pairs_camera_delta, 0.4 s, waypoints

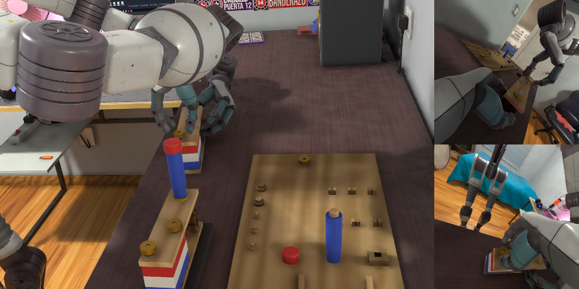R -91 -47 1221, 10 88 47, -90 -12 42, 34, tips 21 31 154, 34 85 155, 9 85 154. L -56 -54 1400, -64 68 -35, -68 -29 67, 38, tips 22 -27 154, 29 -85 154, 6 -87 154. Base. Camera 634, -10 -88 -46

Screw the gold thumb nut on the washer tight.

R: position x=-1 y=+1 z=+0 rotation rx=-4.6 ry=-32.4 rz=-17.0 grip=-1 thumb thumb_x=+0 thumb_y=+0 thumb_z=+0 index index_x=+0 index_y=+0 index_z=+0 middle middle_x=+0 middle_y=+0 middle_z=+0 | L: position x=+0 y=+1 z=+0 rotation rx=+0.1 ry=+0.0 rz=+0.0 grip=-15 thumb thumb_x=+0 thumb_y=-11 thumb_z=-2 index index_x=+0 index_y=+7 index_z=-1 middle middle_x=+0 middle_y=+3 middle_z=-1 | base forward=+0 left=+0 turn_left=+0.0
